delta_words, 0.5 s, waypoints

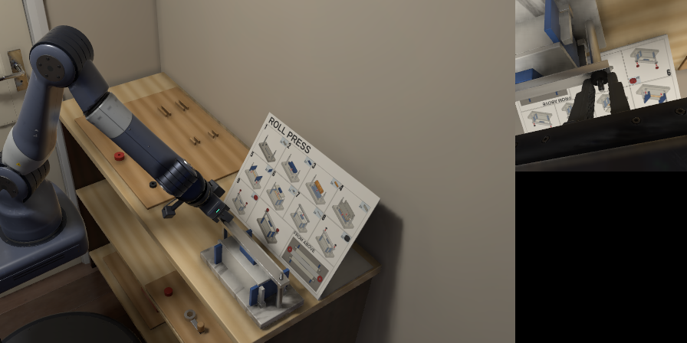R -39 981 1023, 45 82 35, -61 0 79, 20. Base. Camera 1122, 3 63 77, 100 -4 0

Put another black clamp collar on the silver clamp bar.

R right 0 open 11
